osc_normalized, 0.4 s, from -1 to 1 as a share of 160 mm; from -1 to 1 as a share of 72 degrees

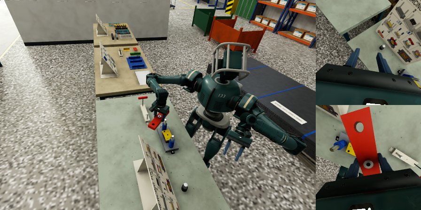R 443 -194 206, 0 -1 -100, 22 -98 1, 52. L 443 302 297, 66 12 -74, 18 -98 0, 50. Base. Camera 1081 326 1024, -58 -49 -65, -69 73 6

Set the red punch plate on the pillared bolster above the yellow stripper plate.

[-0.069, 0.147, -0.032, 0.002, -0.001, 0.229, 0.24, 0.000, 0.000, 0.000, 0.000, 0.000, 0.000, 0.09, 0.000, 0.000, 0.000]
